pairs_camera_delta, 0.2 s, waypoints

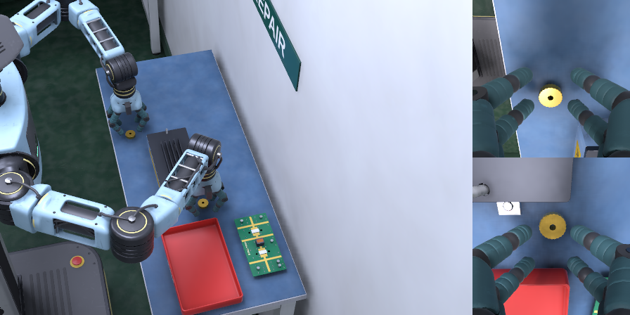R -83 123 1874, -3 64 77, 96 -20 20, 35, tips 19 -26 131, 19 26 131, -19 25 131, -19 -25 131. L -306 -93 2044, -3 64 77, 96 -19 19, 35, tips 19 26 131, 19 -25 131, -19 -26 131, -19 26 131. Base. Camera 2349, 3 -64 -77

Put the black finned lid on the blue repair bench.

R: position x=-9 y=-23 z=-35 rotation rx=-2.2 ry=-7.7 rz=-10.5 grip=-9 thumb thumb_x=+0 thumb_y=+4 thumb_z=-1 index index_x=+0 index_y=-5 index_z=+0 middle middle_x=+0 middle_y=-4 middle_z=+0 ring ring_x=+0 ring_y=+5 ring_z=-1 | L: position x=+21 y=-10 z=-42 rotation rx=+0.0 ry=-0.1 rz=+0.1 grip=+25 thumb thumb_x=+0 thumb_y=+13 thumb_z=+0 index index_x=+0 index_y=-14 index_z=+0 middle middle_x=+0 middle_y=-13 middle_z=+0 ring ring_x=+0 ring_y=+13 ring_z=+0 | base forward=+0 left=+0 turn_left=+0.0
